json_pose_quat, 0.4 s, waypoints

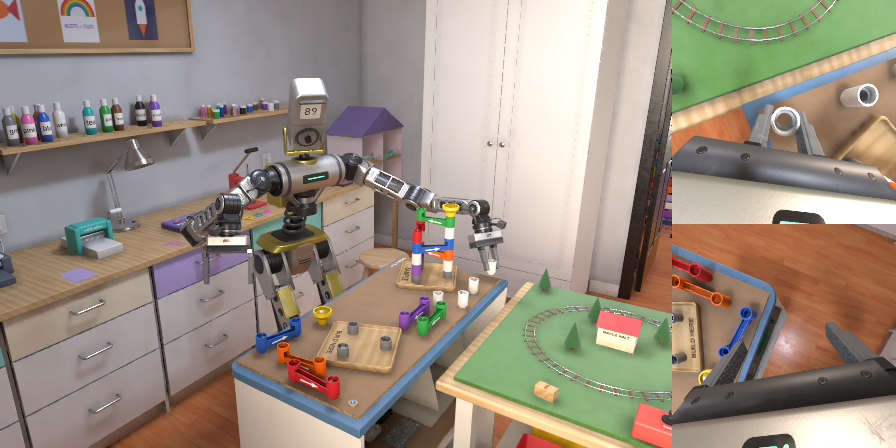R 438 -547 191, 29 -24 -93, -64 -77 0, 110. L 677 332 64, 44 -13 -89, -30 -95 -1, 31. Base. Camera 1665 -1132 780, -75 59 -31, 62 78 -2
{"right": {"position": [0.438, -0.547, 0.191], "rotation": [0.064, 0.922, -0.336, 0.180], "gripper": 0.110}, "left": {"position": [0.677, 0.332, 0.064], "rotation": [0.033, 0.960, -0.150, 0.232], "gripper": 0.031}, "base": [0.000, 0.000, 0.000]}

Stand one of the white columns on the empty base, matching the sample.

{"left": {"position": [0.677, 0.332, 0.222], "rotation": [0.034, 0.961, -0.150, 0.232], "gripper": 0.021}}
